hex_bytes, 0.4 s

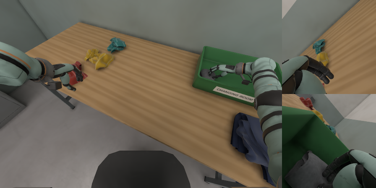R 444 492 460, -25 95 18, -78 -31 55, 14, tips 13 26 104, 18 52 105, 4 53 105. L -249 323 260, 0 100 0, -17 0 -99, 34, tips 13 -16 104, 18 -63 105, 3 -62 105. Base. Head 0 48. Camera 535, 0 84 55, 100 0 0

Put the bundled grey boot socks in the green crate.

8298B483A800800800D3280080080080080A80C80080080080080080080080080093F800800800800800800800800800800800800800800
